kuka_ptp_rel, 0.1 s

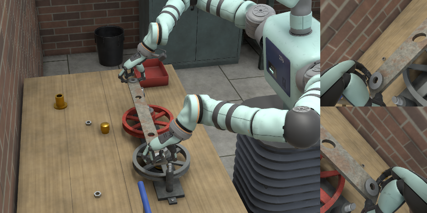R joints 88 75 -81 114 79 -72 90, 547 -233 127, 0 0 -100, 100 0 0, 21, tips 13 16 91, 14 62 91, 5 38 53. L joints 90 76 -84 114 78 -70 91, 545 236 127, 0 0 -100, -100 -1 0, 21, tips 13 -16 91, 14 -62 91, 6 -38 53. Torso joints 217. Base. Camera 761 1247 970, -18 -83 -53, -98 21 0

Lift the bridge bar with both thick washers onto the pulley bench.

R: PTP_REL {A1 0.24, A2 -2.29, A3 0.36, A4 -4.77, A5 1.01, A6 0.86, A7 -3.12}
R: GRIP(5.9)
L: PTP_REL {A1 0.11, A2 -2.28, A3 0.37, A4 -4.88, A5 1.19, A6 1.02, A7 -3.28}
L: GRIP(5.7)
